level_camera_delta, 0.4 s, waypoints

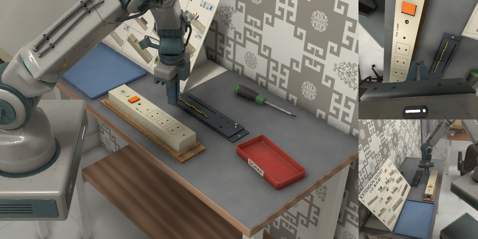R -28 863 1238, 0 100 -1, 49 0 87, 8. Base. Camera 951, -1 60 80, 100 1 0

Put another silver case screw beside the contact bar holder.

R571499497500603500492 B500500500
